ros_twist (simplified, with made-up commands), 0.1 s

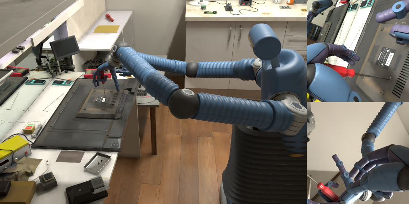R 906 -70 222, 53 84 15, -85 53 -1, 33, tips 15 18 144, 23 66 142, 6 66 142, -9 31 71. L 942 40 187, 6 16 -99, -91 41 1, 116, tips 15 27 139, 24 -111 142, 6 -111 142, -9 -31 71. Camera 533 1428 952, 10 -85 -52, -99 -10 -3

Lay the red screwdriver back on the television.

right_twist: {linear: {x: 0.071, y: 0.132, z: -0.006}, angular: {x: 0.00, y: 0.00, z: 0.00}}
right_gripper: {position: 0.033}
right_thumb: {thumb_x: 0.000, thumb_y: 0.000, thumb_z: 0.000}
right_index: {index_x: 0.000, index_y: 0.000, index_z: 0.000}
right_middle: {middle_x: 0.000, middle_y: 0.000, middle_z: 0.000}
right_ring: {ring_x: 0.000, ring_y: 0.000, ring_z: 0.000}
left_twist: {linear: {x: 0.003, y: -0.001, z: -0.003}, angular: {x: 0.00, y: 0.00, z: 0.00}}
left_gripper: {position: 0.116}
left_thumb: {thumb_x: 0.000, thumb_y: 0.000, thumb_z: 0.000}
left_index: {index_x: 0.000, index_y: 0.000, index_z: 0.000}
left_middle: {middle_x: 0.000, middle_y: 0.000, middle_z: 0.000}
left_ring: {ring_x: 0.000, ring_y: 0.000, ring_z: 0.000}
